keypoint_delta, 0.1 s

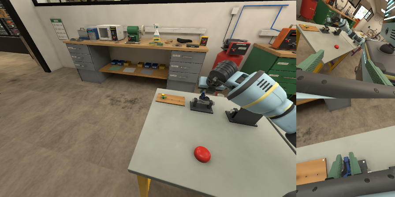R 322 343 513, 15 80 58, 97 0 -25, 19. L -268 117 81, 94 24 23, 30 -38 -87, 110. Base. Camera 432, 0 61 79, 100 0 0

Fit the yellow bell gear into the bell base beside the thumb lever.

R491486502483498505514498498 L500500500 B500500500
